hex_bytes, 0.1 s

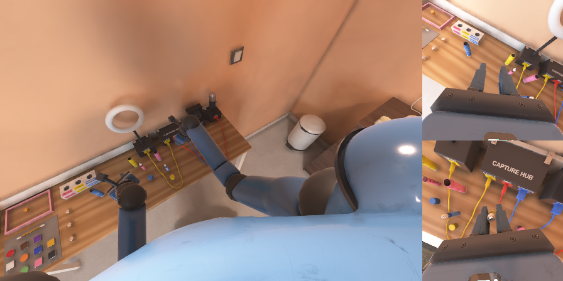R -172 738 465, -39 90 19, 43 0 90, 19. L -373 644 215, -62 64 45, 58 0 81, 31. Base. Camera 1656, 0 85 53, 100 0 0

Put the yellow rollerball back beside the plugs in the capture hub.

7E27D48D47E3804853D34800800800800800800AC1800800800
